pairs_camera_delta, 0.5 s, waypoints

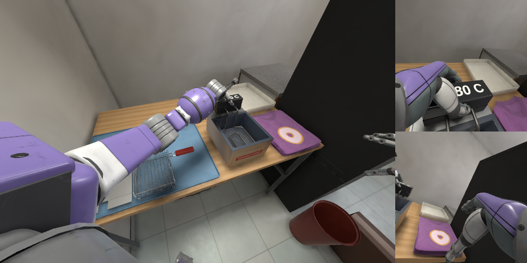R 561 77 429, -13 6 99, 11 -99 7, 96, tips 15 -12 123, 21 106 124, 4 106 125, -13 107 122. L 174 -170 722, 64 37 67, 31 67 -67, 46, tips 14 -16 125, 21 -76 125, 4 -76 126, -13 -77 122. Base. Head 26 45. Camera 613, 0 -71 -71

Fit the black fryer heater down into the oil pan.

R: position x=+0 y=+0 z=-1 thumb thumb_x=+0 thumb_y=+0 thumb_z=+0 index index_x=+0 index_y=+0 index_z=+0 middle middle_x=+0 middle_y=+0 middle_z=+0 ring ring_x=+0 ring_y=+0 ring_z=+0 | L: position x=-1 y=+12 z=+11 rotation rx=-0.4 ry=-0.7 rz=+0.0 grip=-15 thumb thumb_x=+4 thumb_y=-44 thumb_z=-16 index index_x=-1 index_y=+26 index_z=-7 middle middle_x=+1 middle_y=+15 middle_z=-4 ring ring_x=+1 ring_y=+7 ring_z=-1 | base forward=+0 left=+0 turn_left=+0.0
